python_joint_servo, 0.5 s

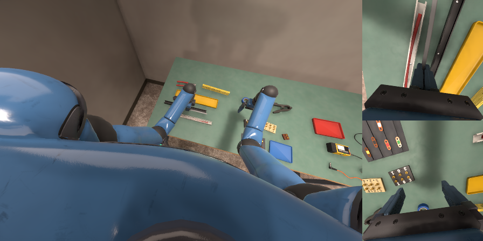R joints 10 25 78 0 -103 -10, 580 -299 130, 0 0 -100, 0 100 0, 94. L joints -15 15 83 0 -99 -71, 516 101 76, 0 0 -100, 100 8 0, 7. Torso joints 815. Camera 87 17 867, 38 12 -92, 30 -95 0
right.servo_j([0.166, 0.441, 1.360, 0.000, -1.801, -0.166])
right.gripper.move(0.094)
left.servo_j([-0.255, 0.264, 1.456, 0.004, -1.721, -1.235])
left.gripper.move(0.007)
torso.move(0.815)

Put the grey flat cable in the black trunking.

right.servo_j([0.167, 0.439, 1.364, 0.000, -1.803, -0.167])
left.servo_j([-0.169, 0.378, 1.246, 0.004, -1.622, -1.371])
left.gripper.move(0.000)
